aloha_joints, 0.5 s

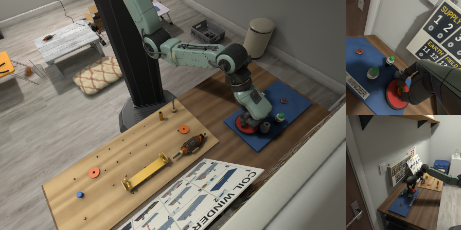R joints -34 23 91 -1 -76 2, 607 369 61, 0 0 -100, 85 53 0, 1, tips 4 41 148, 35 70 150, 8 54 84, -13 50 74. Torso joints 697. Base. Camera 902 35 673, -54 9 -84, 23 97 -5
[-0.585, 0.394, 1.582, -0.018, -1.330, 0.027, 0.01, 0.004, 0.041, 0.148, 0.035, 0.070, 0.150, 0.008, 0.054, 0.084, -0.013, 0.050, 0.074, 0.697, 0.000, 0.000, 0.000]

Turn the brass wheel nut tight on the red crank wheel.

[-0.586, 0.395, 1.581, -0.019, -1.330, 0.028, 0.00, 0.020, 0.045, 0.147, 0.024, 0.068, 0.148, 0.008, 0.054, 0.083, -0.013, 0.050, 0.075, 0.697, 0.000, 0.000, 0.000]
